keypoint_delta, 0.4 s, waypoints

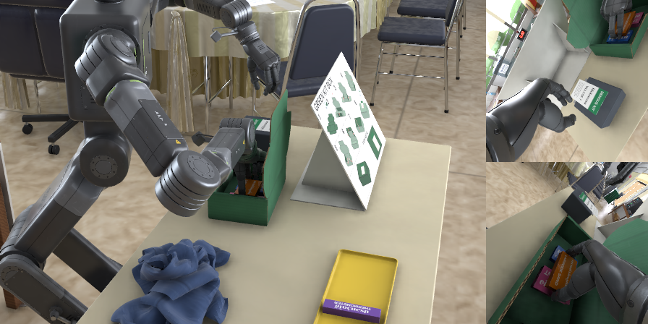R 12 831 1485, 7 100 -2, 25 0 97, 86, tips 15 -5 124, 23 96 127, 6 96 126, -10 43 56, -22 42 51. L 55 696 1825, 5 99 15, -72 -7 69, 26, tips 15 -27 124, 24 -67 125, 6 -67 125, -10 -40 66, -21 -40 60. Base. Camera 869, 0 46 89, 100 0 0

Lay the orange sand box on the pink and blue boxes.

R500500499498501495501501506t500497500i500502500m500504500r500500500l501499501 L500500500497499503503500496t500500500i500500500m500500499r500500500l500500500 B500500500
